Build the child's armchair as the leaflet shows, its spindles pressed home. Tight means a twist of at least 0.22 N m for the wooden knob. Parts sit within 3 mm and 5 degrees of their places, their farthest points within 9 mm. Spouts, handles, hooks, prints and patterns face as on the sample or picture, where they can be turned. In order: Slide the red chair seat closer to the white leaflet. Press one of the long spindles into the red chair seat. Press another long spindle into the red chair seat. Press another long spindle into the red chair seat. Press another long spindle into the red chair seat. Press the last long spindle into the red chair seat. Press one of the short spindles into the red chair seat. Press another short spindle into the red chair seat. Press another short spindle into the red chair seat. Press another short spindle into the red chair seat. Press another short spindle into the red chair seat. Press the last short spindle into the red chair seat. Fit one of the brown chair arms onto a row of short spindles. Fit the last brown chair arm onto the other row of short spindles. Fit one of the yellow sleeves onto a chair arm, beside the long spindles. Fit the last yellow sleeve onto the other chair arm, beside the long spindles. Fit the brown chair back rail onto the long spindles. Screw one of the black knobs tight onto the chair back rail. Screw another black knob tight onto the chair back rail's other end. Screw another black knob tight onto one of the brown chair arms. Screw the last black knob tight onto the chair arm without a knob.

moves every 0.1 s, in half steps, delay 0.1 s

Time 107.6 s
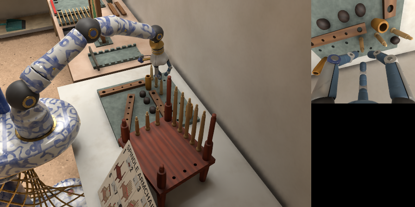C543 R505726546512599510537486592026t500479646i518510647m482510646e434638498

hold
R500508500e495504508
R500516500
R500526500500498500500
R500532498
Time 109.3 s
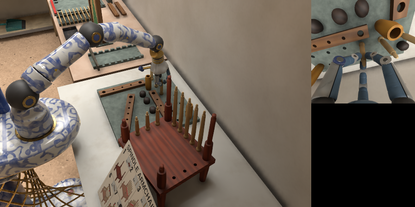C543 R505739546512599510536486592009t500488646i511506647m488506646e436644500

Ri482490488m518490489
R500492500
R500482498
R498468494
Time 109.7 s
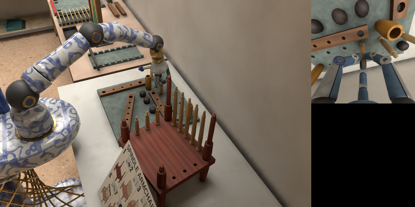C543 R505738546512599510536486592007t500489646i511506646m489506646e435643500

R497454488
R494440469500502500500
R490432447
R485426427
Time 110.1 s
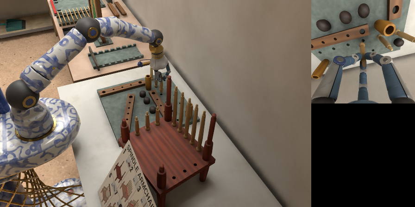C543 R504725539513599510537486592007t500489646i511506646m489506646e432631495

R484424415498502500500
R485422409
R483422408500502502500
R483424408500504502500
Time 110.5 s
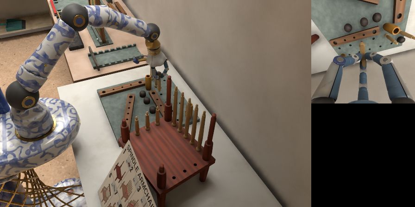C543 R501710522513599510538486591007t500489646i511506646m489506646e424614482

R483424408
R483422406498502502500
R483422406498504502500
R485426407498504502500
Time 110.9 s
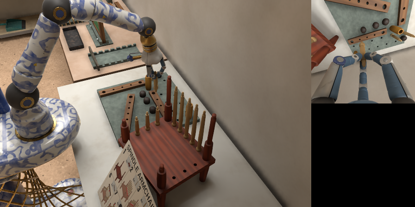C543 R496693502513599510540486590007t500489646i511506646m489506646e415602469

R487428405498508502500
R493434401498518502500
R500444396498530504500
R510456392498542504500
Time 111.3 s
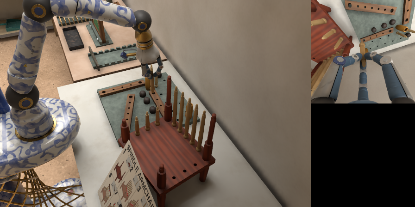C543 R494678480514599508550486586007t500489646i511506646m489506646e408596460

R518468389498548504500
R528484392498542504500e521508493
R540500399498534502500
R555520408498520502500
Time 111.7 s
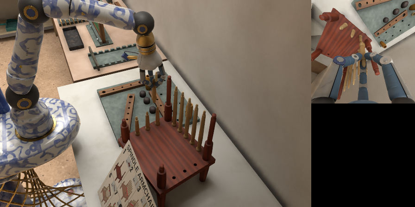C543 R498672456512599503575489565007t500489646i511506646m489506646e412598457

R567534411500510500500
R573542413
R572546415498502498500
R572546417498502498500
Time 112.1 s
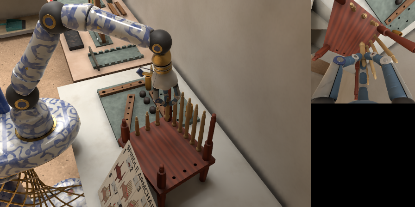C543 R513680436512599502580489559007t500489646i511506646m489506646e430608453

R572546417500502498500
R572546417500502498500
R568546423
R555548440
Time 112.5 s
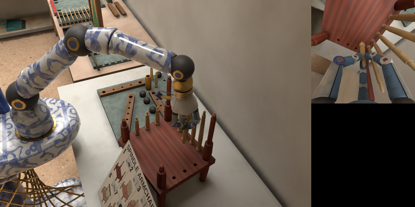C543 R528690417511599502581490558007t500489646i511506646m489506646e446625441

R539546457500502498500
R522536478
R509526493
R502514500
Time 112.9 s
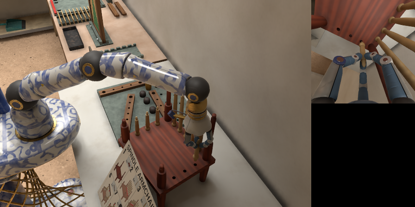C543 R536699409512599502581490557007t500489646i511506646m489506646e452635436

R502508500
hold
hold
hold
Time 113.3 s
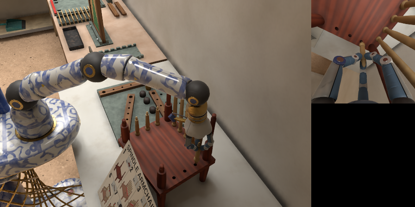C543 R536700409512599501581489557007t500489646i511506646m489506646e452635436

hold
R496502500i483489488
R494506500498500500500
R496510500
R500510500
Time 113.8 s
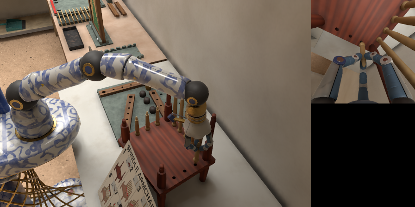C543 R535701409512599501581490557007t500489646i511505646m489506646e452634437

R500512500
R500510500
R500506500
hold
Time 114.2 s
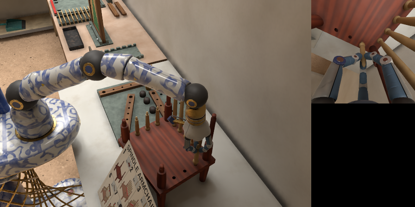C543 R535704409512599501581490557007t500489646i511505646m489506646e452635437

hold
hold
R500510500t500522485i473484478m527484479
R498520500t500532475i462478462m537479463
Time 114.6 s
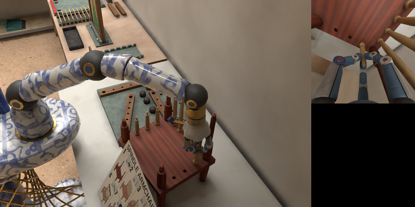C543 R535706409512599501581490557006t500490645i510505646m490506646e452635437

R498520500t500532475i462478461m537478462
R500514500m537478462
R500516500i462477461
R500520500
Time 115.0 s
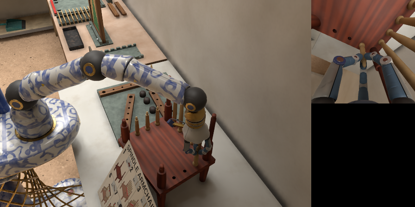C543 R535707409513599500581489557006t500491645i510506645m490507645e452635437

R500520500
Ri462478461
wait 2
R502512500
R502506500
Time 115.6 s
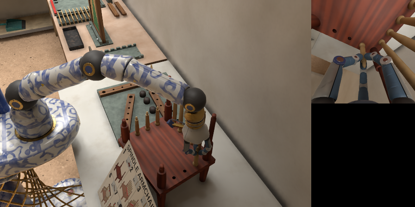C543 R535707409513599501581489557006t500491644i510506645m490507645e452635437

R500500500
R500496500
hold
R500496500
hold
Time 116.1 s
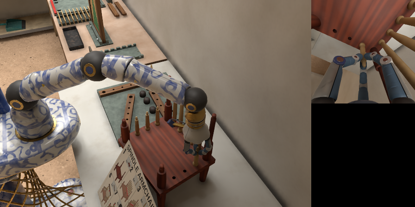C543 R535707409512599501581490557006t500490645i510506645m490506645e452635437

hold
Rt500517490i477487484m522487484
Rt500501500i499500500m501500500
R500490500t500499500i500501500m499500500
R500482500t500499499i501501499m499501499
R498464502t500499499i501500499m499501499
R496448506t500502499i499499499m501499500
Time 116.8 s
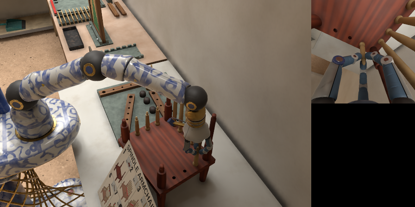C543 R535704409512599501581490557011t500487645i512507646m488507645e451634437

R487436517500496500500t500495500i504503500m496502500e483470517
R472434530500490500500t500493501i506504501m494503501
R452448547498482500500t500492502
R435468563496470500500
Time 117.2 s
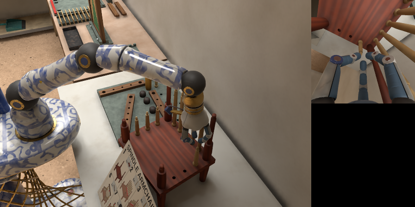C543 R531691414513599501578489562020t500482645i516509646m484510646e444623443

R424490579494460498500
R418506584494454498500t500499500
R413512586494452500500t500499500
R413512586494452502500i501500500
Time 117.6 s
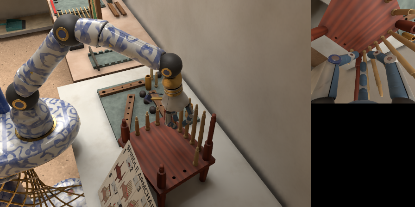C543 R514690431515599501555491583025t500479647i518510646m482511646e426605451

R415512586494452500500m499500500
R419514586494454500500
R435516591496462502500
R455520599498472502500
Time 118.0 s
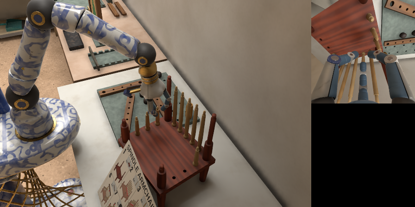C543 R496693451516599501522495597026t500479647i519510646m482511646e411597455

R478526607498484502500
R496528614
R505530617e520520552
R507530617
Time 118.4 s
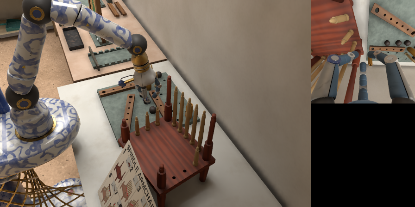C543 R492698476515599501512497599026t500479647i519510646m482511646e413599463

R507528617
R507528617
R507530617
R507530619
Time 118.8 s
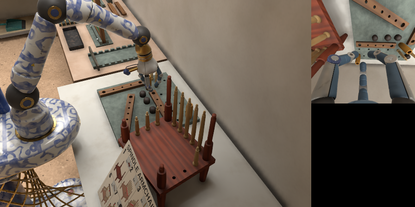C543 R494705502515599501512497599026t500479647i519510646m482511646e418607476

R507530617
R507530617
R507528617
R509528617
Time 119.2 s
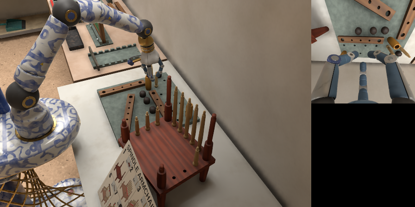C543 R496711528515599501512497599026t500479647i519510646m482511646e424619490

R510530615
R508532611
R507534597
R507538575
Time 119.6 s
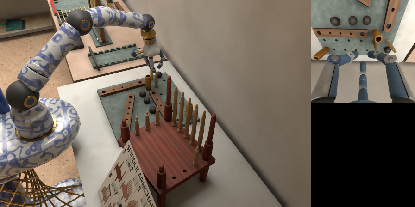C543 R497718554515599501512497599026t500479647i519510646m482511646e429638503

R505534544
R505528520
R504518506
R502510500
